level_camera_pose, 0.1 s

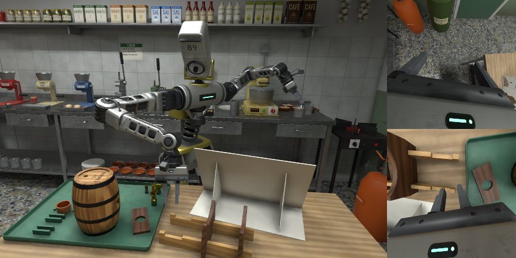R -71 493 754, 1 96 -28, -100 0 -3, 28. L 606 237 1360, 58 78 -22, -35 0 -94, 110. Base. Camera 1403, 0 29 96, 100 -2 0
R482623438501596472400500497028 L651559590558578478465500406110 B500500500

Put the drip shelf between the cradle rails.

R476624441502596472400500491028
